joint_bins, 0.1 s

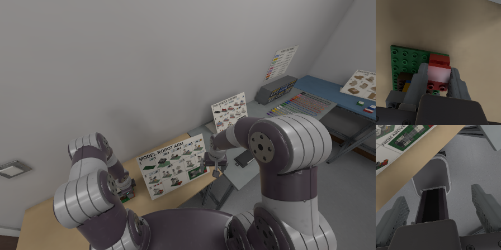R joints -13 -1 27 122 0 32 13, 325 -128 268, 0 0 -100, 0 -100 0, 94. L joints 30 26 57 94 -62 6 -29, 291 344 50, -5 7 -100, -87 -49 1, 31. Torso joints 842. Base. Camera 24 0 872, 72 -1 -69, -1 -100 0

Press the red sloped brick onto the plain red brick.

128 128 128 128 128 128 128 255 128 129 129 126 128 128 129 61 128 128 128 128
